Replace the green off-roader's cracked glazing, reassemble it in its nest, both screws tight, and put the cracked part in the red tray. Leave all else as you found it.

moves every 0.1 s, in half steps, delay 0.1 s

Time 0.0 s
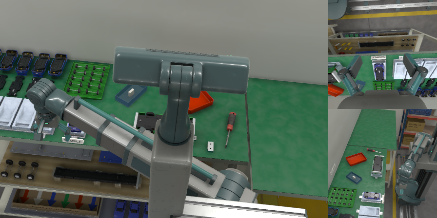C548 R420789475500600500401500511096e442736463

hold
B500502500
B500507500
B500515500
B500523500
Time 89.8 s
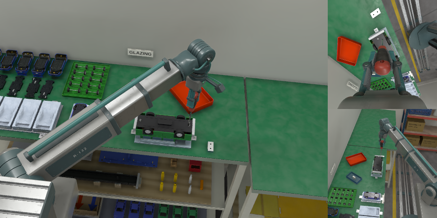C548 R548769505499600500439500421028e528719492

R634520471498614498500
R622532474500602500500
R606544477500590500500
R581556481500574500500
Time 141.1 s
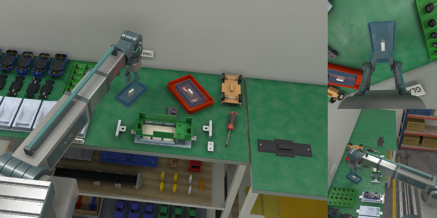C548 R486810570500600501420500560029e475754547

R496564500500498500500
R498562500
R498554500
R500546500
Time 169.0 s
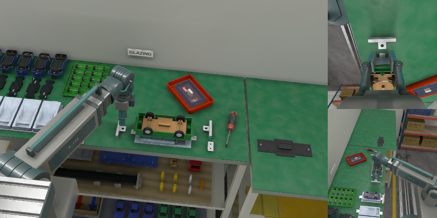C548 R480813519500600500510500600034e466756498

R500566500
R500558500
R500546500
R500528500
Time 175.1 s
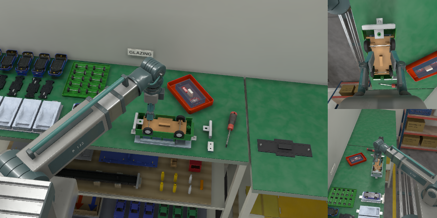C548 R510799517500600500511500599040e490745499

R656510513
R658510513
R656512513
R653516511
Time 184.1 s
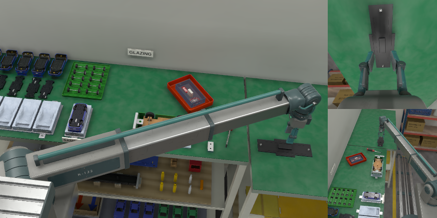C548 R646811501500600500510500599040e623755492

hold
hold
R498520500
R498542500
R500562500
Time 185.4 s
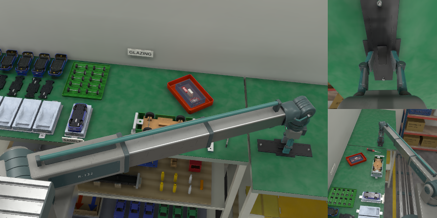C548 R646827501500600500511500599040e623769492

R500500500500500500474
hold
hold
hold
hold
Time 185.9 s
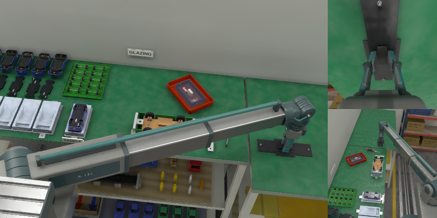C548 R646827501500600500511500599022e623769492

hold
R500490500
R500470500500500500493
R496450500
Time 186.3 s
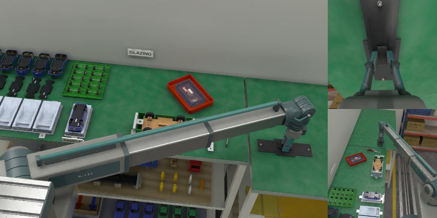C548 R646826501500600500511500599021e623769492

R490434501
R478424502
R464418503
R440422505
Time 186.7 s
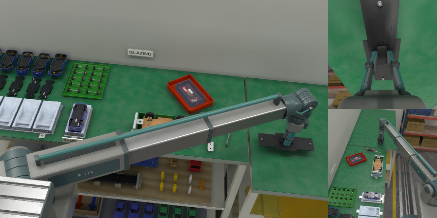C548 R644815501500600500511500599021e621760492

R414432507498500500500
R388448509
R368466511
R356480510498500500500
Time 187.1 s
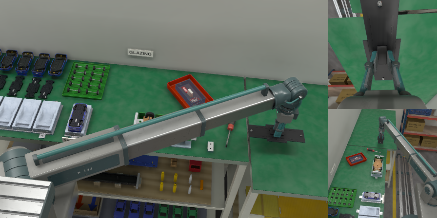C548 R629804502500600499510501599021e609749493

R349488513
R345492513498500502500
R345492513498500502500
R345492513
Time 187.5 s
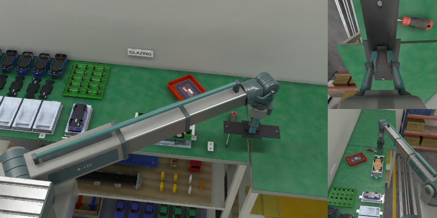C548 R604802504500600498511502599021e584747494

R344492511498500500500
R344492511496500500500
R345490513
R345490513
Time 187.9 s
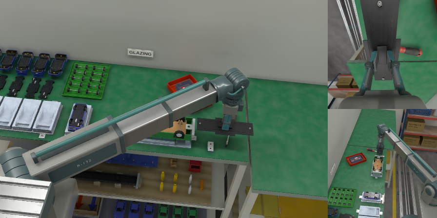C548 R577800506500600497510503599021e559746496

R345492513498500502500
R344492511
R345492513
R347492513
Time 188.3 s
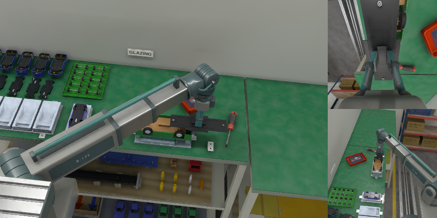C548 R551799508500600495511505599021e533745497

R351494512498500500500
R370500511
R402510508
R440514503500500502500
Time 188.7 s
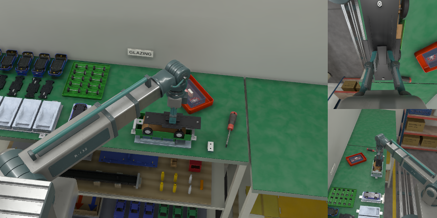C548 R527798510500600495510505599021e510744497

R472510502
R490504501
hold
hold
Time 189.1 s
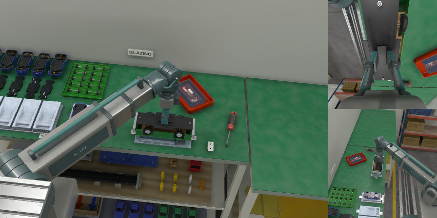C548 R521800511499600495511505599021e503746497

hold
R501504510512500499500
R502508520522500498500
R501518518522500498500
R501528510
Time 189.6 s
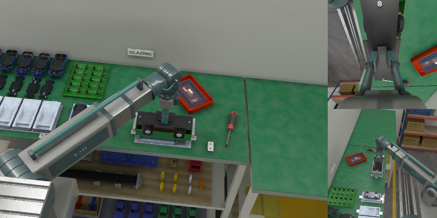C548 R521801513500600502510498599021e503747496

R500530504
R500528504
R500520502
R500514502
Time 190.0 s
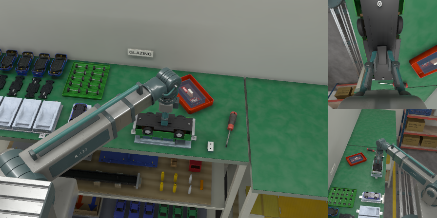C548 R521806514500600506510494599021e502750494

R500508498
R500504494498500500500
R500504496494500500500
R500504498488500501500
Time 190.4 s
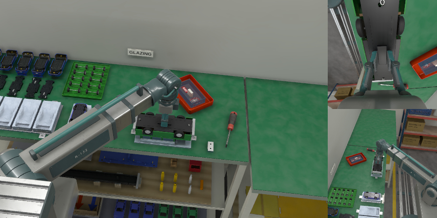C548 R521807513500600505510495599021e502752494

R500506502
hold
R500504502
hold
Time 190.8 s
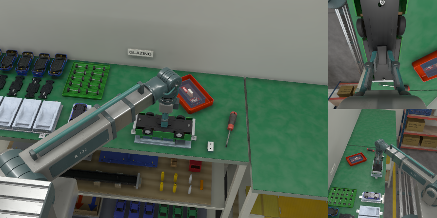C548 R521808514499600500510500599021e503752497

hold
R500504502500500500521
hold
hold
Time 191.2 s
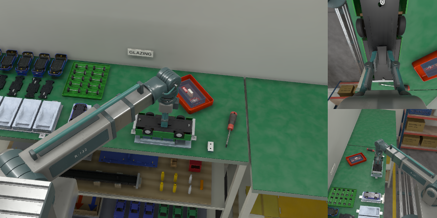C548 R521808514500600500511500599021e503753497

hold
hold
hold
hold
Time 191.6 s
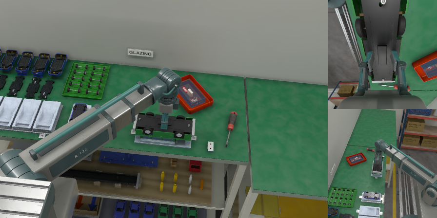C548 R521808514500600500511500599042e503753497

hold
R500492500
R498478500
R488468501
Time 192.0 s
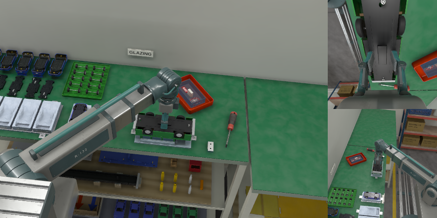C548 R521808514500600500511500599042e503753497

R468470503
R446478504
R430488506
R422496508
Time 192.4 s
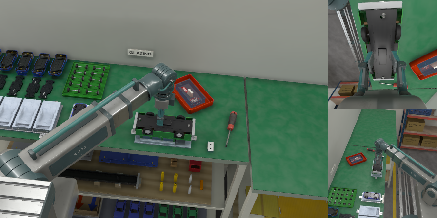C548 R516803514500600500510500599042e499749497

R420500509
R424500508
R434500505
R452500504
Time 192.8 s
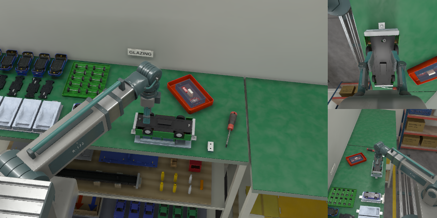C548 R502803516500600500511500599042e487748497

R474500502
hold
hold
hold
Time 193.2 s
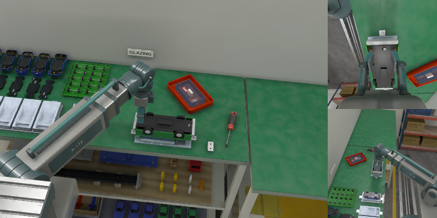C548 R498803516500600500511500599042e482748497

R495508506500500500479
R491514509
R491520511
R495522508
R496520504
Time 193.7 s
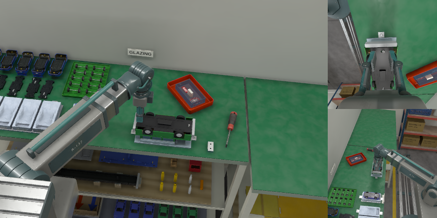C548 R497805517500600500511500599025e481750498

R498518502
R500512500
R500508500
hold
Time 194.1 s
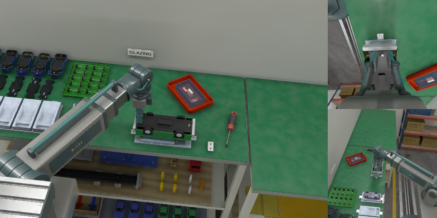C548 R496808518500600500511500599021e481752499

hold
hold
R500500500500500500486
hold
hold
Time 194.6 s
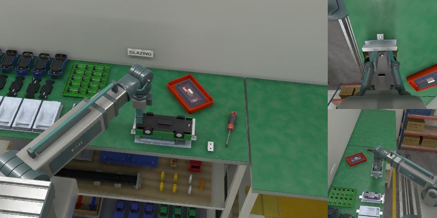C548 R496808518500600500511500599021e481753499

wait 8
R500498500
hold
R500498498
R502498498
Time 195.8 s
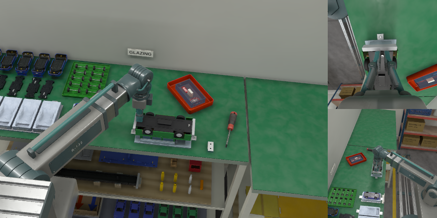C548 R496808518500600500511500599008e481753499

R502498496
R502498496
R502500496
R502500496
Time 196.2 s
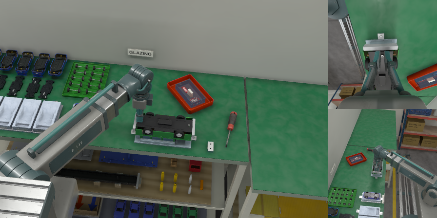C548 R496808517500600500511500599008e481752498

R502500496
R502500496
R502500496
hold
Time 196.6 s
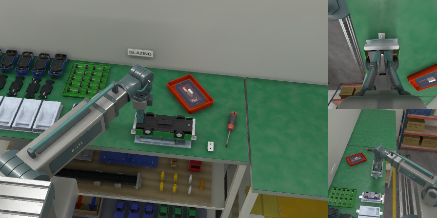C548 R497808517500600500511500599008e481752497

hold
hold
hold
hold
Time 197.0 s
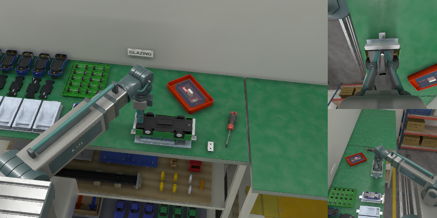C548 R497808516500600500511500599008e481752497

R500500502
R500500504
R500500506
R500502506
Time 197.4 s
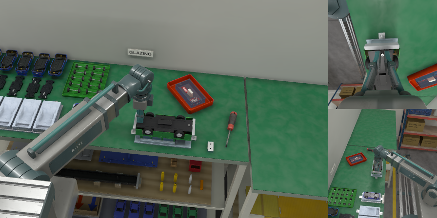C548 R497808517500600500511500599008e481752497

R500502506502500500500
R500502504506500500500
R500502500508500499500
R500502498508500499500
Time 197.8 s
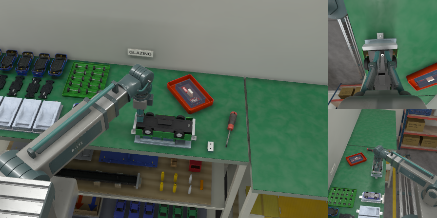C548 R497808518500600502511498599008e481753498

hold
hold
R500502500502500500500
hold
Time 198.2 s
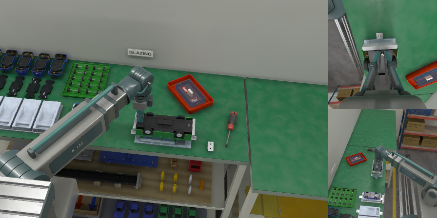C548 R497808517500600505511495599008e481753496

hold
hold
R500502498
hold
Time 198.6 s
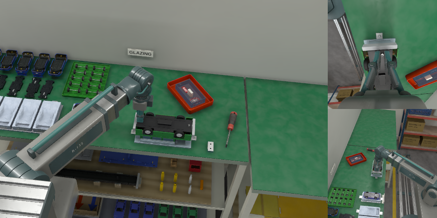C548 R497808517500600506510494599008e481753495

R500502496
hold
R500502496
R500500494
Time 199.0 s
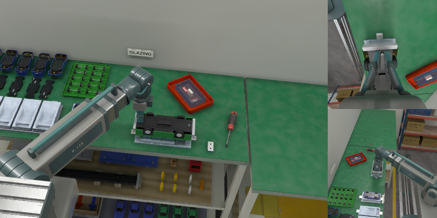C548 R497808517500600506510494599008e481753495

hold
R500502494
hold
R501502494
